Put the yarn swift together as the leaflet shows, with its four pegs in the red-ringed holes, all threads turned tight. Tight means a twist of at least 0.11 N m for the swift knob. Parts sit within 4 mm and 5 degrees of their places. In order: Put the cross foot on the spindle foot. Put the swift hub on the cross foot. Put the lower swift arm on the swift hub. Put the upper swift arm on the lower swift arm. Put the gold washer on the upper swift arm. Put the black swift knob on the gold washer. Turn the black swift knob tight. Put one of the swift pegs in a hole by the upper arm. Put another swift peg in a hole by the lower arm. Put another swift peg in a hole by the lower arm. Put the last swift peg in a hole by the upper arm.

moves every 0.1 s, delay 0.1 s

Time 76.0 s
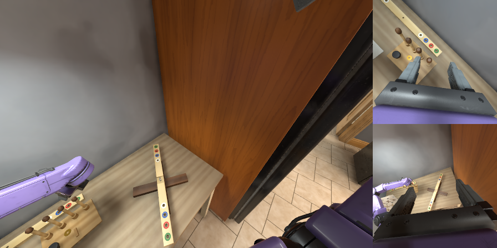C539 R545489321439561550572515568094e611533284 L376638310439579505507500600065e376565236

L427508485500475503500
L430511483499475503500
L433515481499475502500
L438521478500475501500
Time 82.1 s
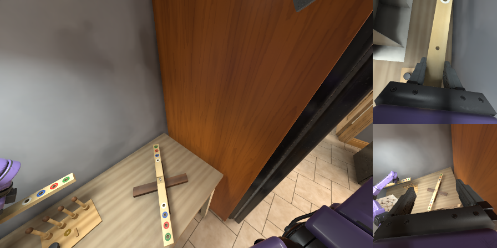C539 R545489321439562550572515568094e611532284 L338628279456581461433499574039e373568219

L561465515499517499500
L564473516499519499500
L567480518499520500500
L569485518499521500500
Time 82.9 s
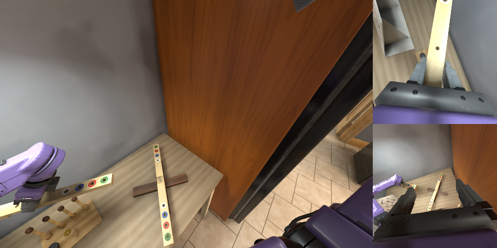C539 R545489321439561550572515568094e611532284 L380614290444581482470500595039e375559223

L571492520499523500500e512489538
L570493519499523500500e515488540
L569494519500524500500e517489540
L565496519500524500500e518491539
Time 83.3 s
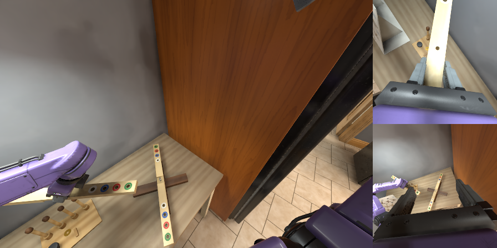C539 R545489321439562550572515568094e611532284 L402611296441581497495501600039e378555235

L560498518500525500500e518493535
L554500518500525500500e517497532
L547503516500525499500e515499526
L540505515500525499500
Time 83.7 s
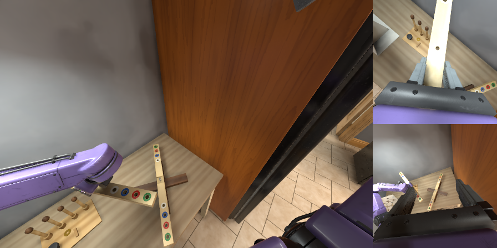C539 R545489321439561550572515568094e611532284 L421610302442581513523500597039e384552247

L533508514500525500500
L528510513500525500500
L522513512500524500500
L517513510500523500500
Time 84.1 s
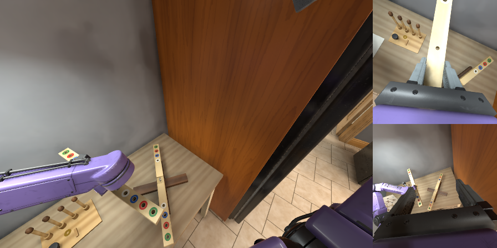C539 R545489321439561550572515568094e611533284 L432614307449581528549501587039e387554252

L510510507500516500500
L505505503
hold
L501500500501501500500
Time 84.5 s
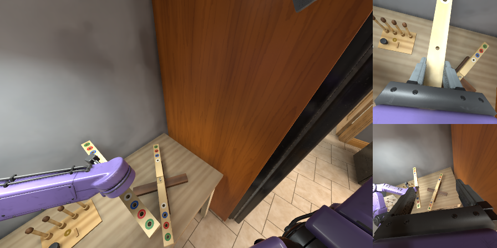C539 R545489321439561550572515568094e611533284 L435617309455581536563501577039e386556253

hold
L500499500
hold
L501502501500504501500
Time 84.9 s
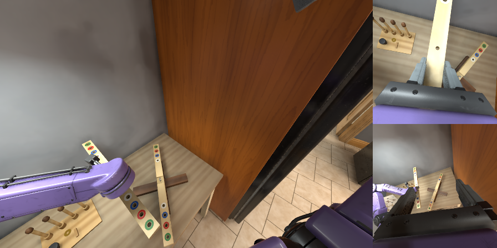C539 R545489321439561550572515568094e611533284 L435617309455581537564500577039e386557252

L505507504500511501500
L508512506501518500500
L510515508501522500500
L510515508501524500500
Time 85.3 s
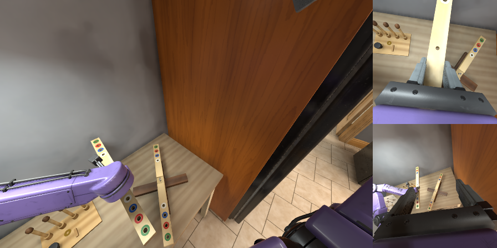C539 R545489321439561550572515568094e611533284 L437620311460581543574500568039e385558252

L510515508500524500500
L510515507500524500500
L511516508500524500500
L511516507501524500500
